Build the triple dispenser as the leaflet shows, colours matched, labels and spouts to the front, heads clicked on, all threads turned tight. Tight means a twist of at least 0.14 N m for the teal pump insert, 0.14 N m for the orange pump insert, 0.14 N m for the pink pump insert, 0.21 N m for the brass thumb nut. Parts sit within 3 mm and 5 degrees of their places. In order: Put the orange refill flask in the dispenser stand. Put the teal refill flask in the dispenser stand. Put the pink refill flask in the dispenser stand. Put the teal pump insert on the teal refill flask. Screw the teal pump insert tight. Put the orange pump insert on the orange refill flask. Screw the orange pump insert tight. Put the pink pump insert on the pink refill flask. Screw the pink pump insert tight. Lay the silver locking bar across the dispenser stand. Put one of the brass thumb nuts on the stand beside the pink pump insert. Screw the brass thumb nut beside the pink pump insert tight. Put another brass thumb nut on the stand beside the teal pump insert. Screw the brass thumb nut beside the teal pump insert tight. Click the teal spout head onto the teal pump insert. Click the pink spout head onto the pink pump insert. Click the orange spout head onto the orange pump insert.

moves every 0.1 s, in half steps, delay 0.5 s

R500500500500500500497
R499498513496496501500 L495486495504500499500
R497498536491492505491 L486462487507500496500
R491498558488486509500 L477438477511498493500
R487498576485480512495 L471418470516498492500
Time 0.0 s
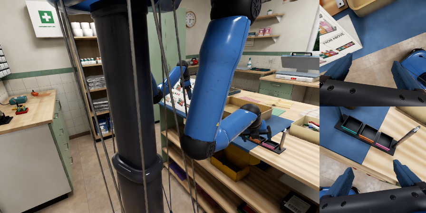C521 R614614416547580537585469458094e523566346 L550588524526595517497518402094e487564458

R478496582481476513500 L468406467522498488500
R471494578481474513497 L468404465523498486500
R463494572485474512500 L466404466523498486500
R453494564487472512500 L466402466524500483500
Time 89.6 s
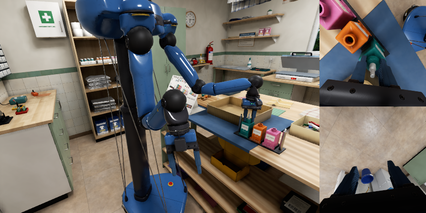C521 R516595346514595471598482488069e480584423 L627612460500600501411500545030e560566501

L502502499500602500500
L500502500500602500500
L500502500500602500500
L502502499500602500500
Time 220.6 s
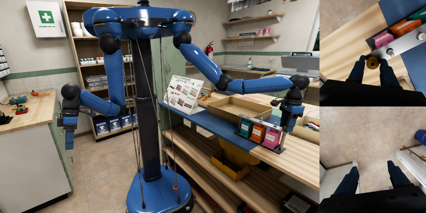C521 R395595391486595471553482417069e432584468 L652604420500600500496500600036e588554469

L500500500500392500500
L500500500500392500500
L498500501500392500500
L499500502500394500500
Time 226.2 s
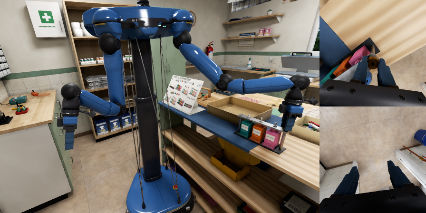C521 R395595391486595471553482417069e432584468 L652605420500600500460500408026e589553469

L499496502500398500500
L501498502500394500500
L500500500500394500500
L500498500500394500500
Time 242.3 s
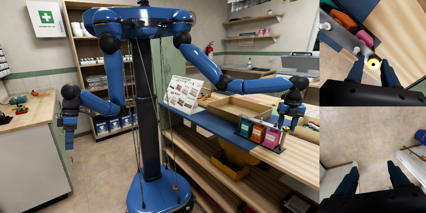C521 R395595391486595471553482417069e432584468 L651604420500600500589500455040e588554469

L505406536484506471500
L507406535485506469500
L507410544488506470500
L508416552490508470500
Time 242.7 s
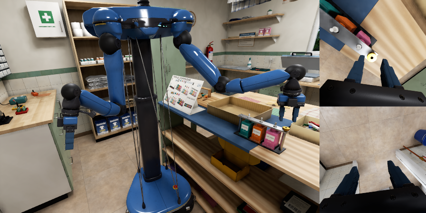C521 R395595391486595471553482417069e432584468 L652589424512599492587486453040e585558473

L507428564494510470500
L505442581499510471503
L504460592506510476500
L503480598511510480500
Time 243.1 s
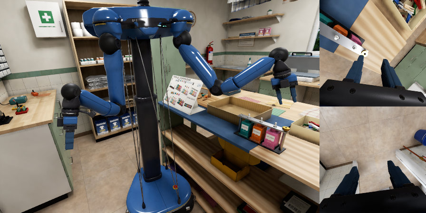C521 R395595391486595471553482417069e432584468 L654568432533592480579461452043e582564479

L504496602514510484500
L504506600517510487500
L502512601520510490500
L500516601521508492500
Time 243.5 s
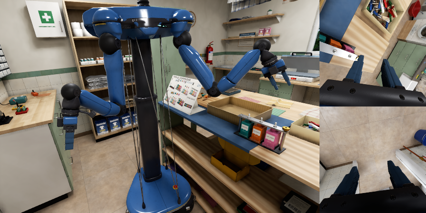C521 R395595391486595471553482417069e432584468 L655555449550583476565445447043e580568487

L499518589520506497500
L499516573516506500500
L500512546510504499500
L501506518
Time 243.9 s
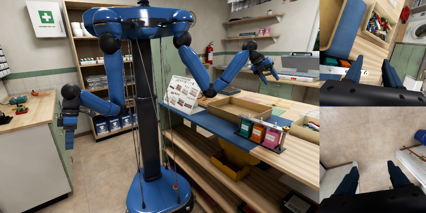C521 R395595391486595471553482417069e432584468 L655556472557580482554447435046e576573497

hold
hold
hold
hold
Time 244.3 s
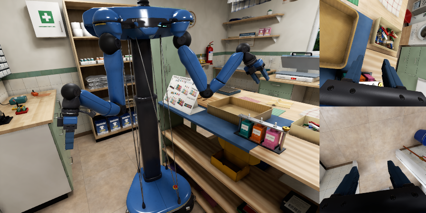C521 R395595391486595471553482417069e432584468 L655559488558581488550453427046e573575503

hold
L501498502
hold
hold
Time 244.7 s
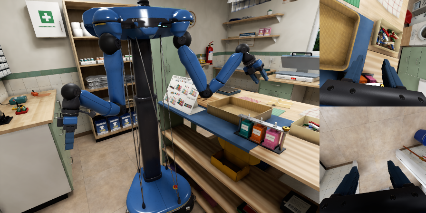C521 R395595391486595471553482417069e432584468 L655559488558581489550454427046e573575504

hold
B499500500
B496498500
B491495500
B485493500
L495496503500500500500 B480491500
B475489500
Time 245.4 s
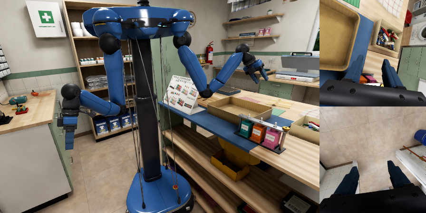C521 R395595391486595471553482417069e432584468 L655559488558581489550454427046e573575504

B471487500
B467485499
B463483499
L498498501 B458482500
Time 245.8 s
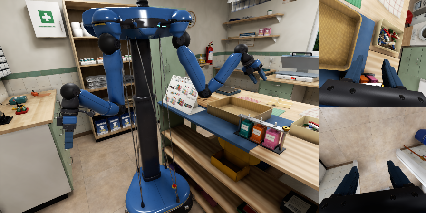C521 R392595394486595471553483417069e427584473 L652560491558581489550454427046e569575508

B455480500
B452478500
B449477500
B446476500
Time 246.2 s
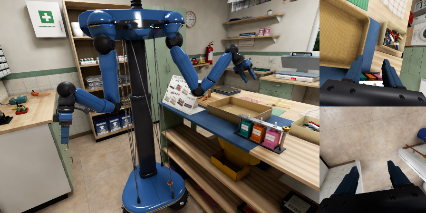C521 R381595405486595471553482417069e415584484 L641559502558581489550454427046e557575519

B444475499
B442474499
B440473500
B439472500
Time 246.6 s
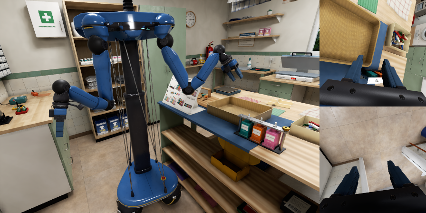C521 R365595421486595471553482417069e399584501 L625559518558581489550454427046e541575536

B439472499
B439472499
B439472500
B439473500
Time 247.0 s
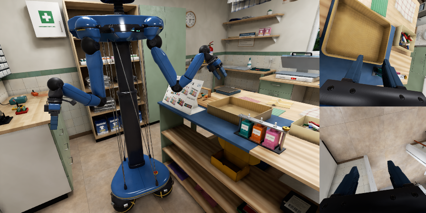C521 R345595441486595471553482417069e379584521 L606559537558581489550454427046e521575556

B440473500
B442474500
B444475499
B445476499
